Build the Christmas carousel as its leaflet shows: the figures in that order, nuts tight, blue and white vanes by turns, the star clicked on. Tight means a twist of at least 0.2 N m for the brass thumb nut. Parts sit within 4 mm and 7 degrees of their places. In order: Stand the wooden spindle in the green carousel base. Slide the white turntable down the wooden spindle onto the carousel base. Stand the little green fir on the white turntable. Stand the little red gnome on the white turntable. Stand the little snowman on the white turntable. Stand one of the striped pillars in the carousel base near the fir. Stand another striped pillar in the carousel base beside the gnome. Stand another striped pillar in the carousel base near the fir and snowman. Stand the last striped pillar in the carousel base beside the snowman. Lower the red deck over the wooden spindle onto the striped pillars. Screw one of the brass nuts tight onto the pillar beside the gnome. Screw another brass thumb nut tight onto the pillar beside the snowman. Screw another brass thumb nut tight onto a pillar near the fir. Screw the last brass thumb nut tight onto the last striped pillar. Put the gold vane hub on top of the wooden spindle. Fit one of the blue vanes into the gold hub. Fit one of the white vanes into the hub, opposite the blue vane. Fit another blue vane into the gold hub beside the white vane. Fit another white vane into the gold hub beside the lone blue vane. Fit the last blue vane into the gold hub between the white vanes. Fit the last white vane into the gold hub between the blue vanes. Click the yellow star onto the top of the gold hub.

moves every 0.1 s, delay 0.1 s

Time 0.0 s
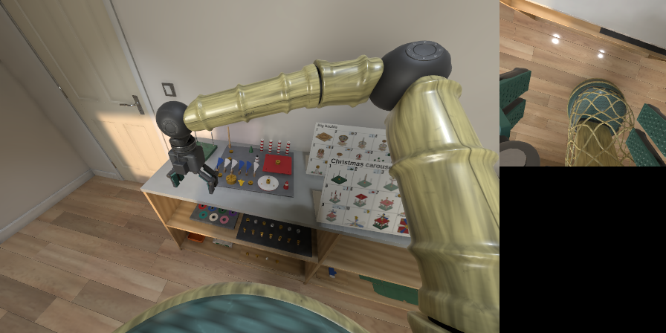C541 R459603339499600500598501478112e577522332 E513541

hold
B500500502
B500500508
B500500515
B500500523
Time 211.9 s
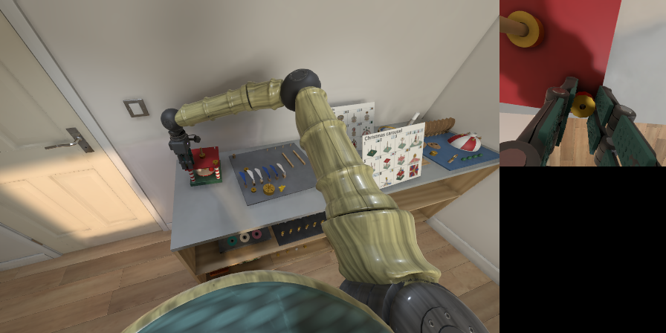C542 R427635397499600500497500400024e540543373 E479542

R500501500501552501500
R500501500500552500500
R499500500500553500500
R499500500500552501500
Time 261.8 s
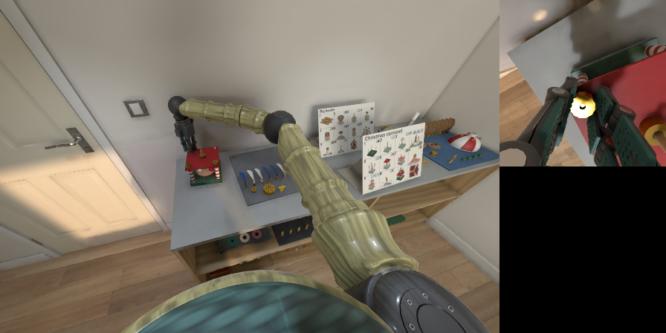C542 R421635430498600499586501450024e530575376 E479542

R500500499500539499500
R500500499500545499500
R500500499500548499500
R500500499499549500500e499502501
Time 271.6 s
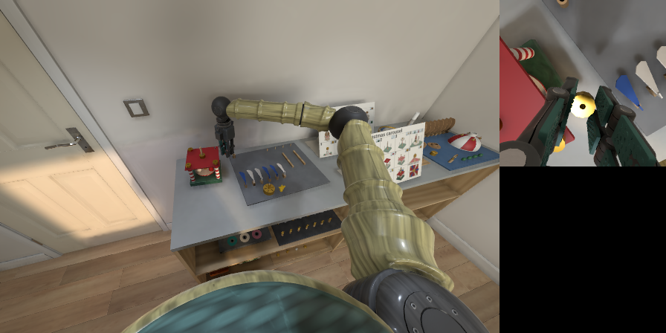C542 R473630417500600499585500447023e585570374 E479542

R479492519501463500500
R480492520500463501500
R480493520500462501500
R479494519500463500500e473501503
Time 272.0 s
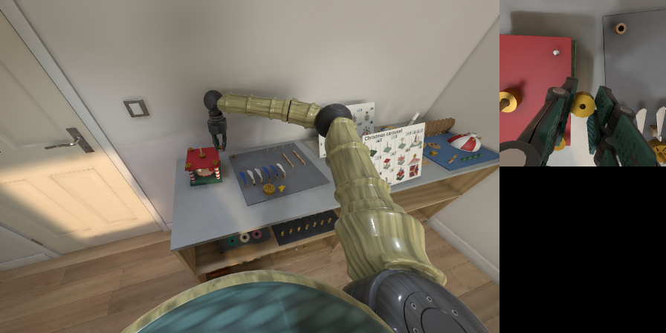C542 R464626426500600499600500501023e573569377 E479542

R479496518501464500500e472502503
R481499518501466500500e475503502
R484503516501471500500
R487507512500477500500
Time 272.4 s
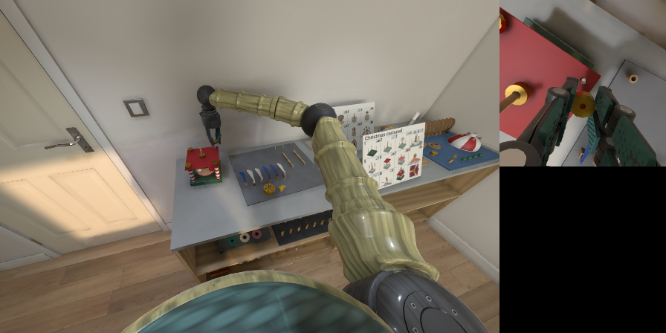C542 R455625434500600499585500553023e561570378 E479542

R493511506500486500500
R497511502501493500500
R499507500
hold
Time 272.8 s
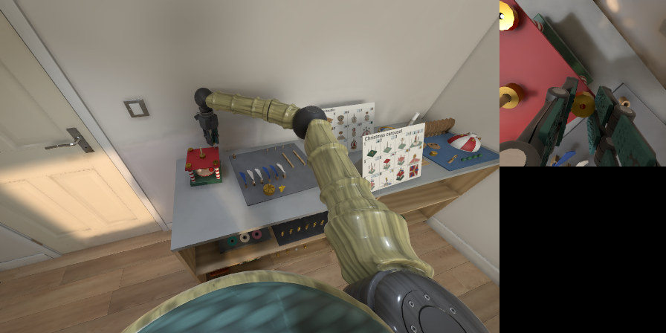C542 R452629438500600500570500572023e556572378 E479542

hold
R500499500
hold
hold
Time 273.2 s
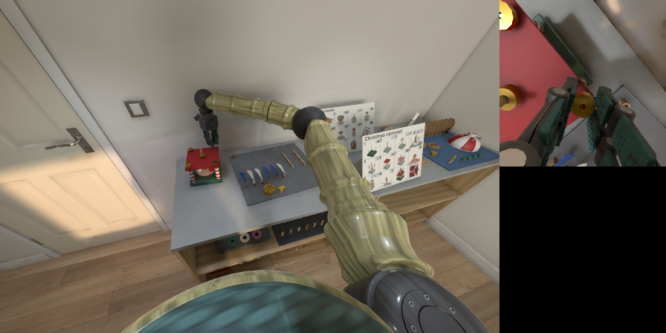C542 R451630438500600500570500572023e556573378 E479542

R503501497500500501500
R506503495499500501500
R507503495499500501500
R505503496499500501500
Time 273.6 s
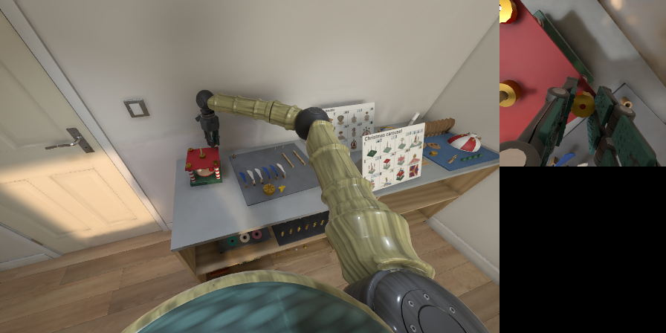C542 R453631437499600499570501572023e558573378 E479542

R502505497
R500507498
R499507499
R499506500
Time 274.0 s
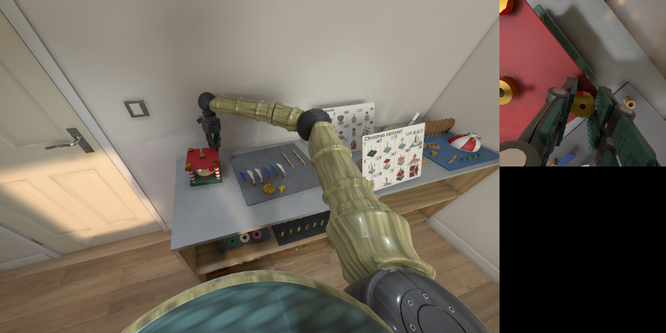C542 R454633436498600499570502572023e560574378 E479542

hold
R500501500
hold
hold
R500501500500514500500
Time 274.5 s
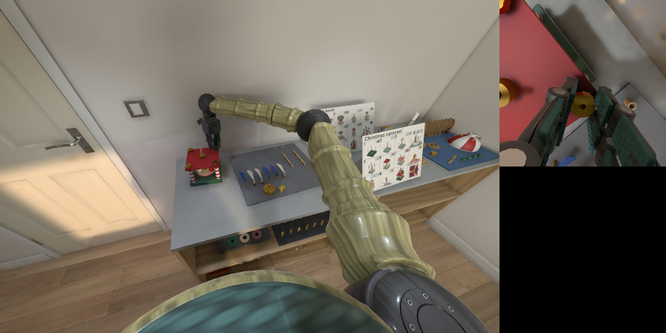C542 R454634436498600499570502572023e560575379 E479542

R500501500500528500500
R500501500500539500500
R500501500500547499500e500501500
R500501500500550499500
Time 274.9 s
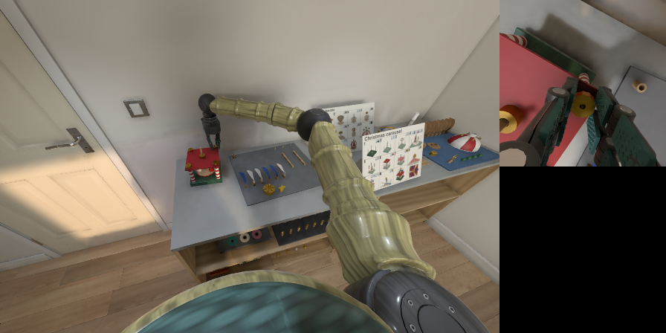C542 R454634436498600499594502533023e560574379 E479542

R500501500500550499500
R500501500500551499500
R500501500500550499500e500501500
R500501500499550499500
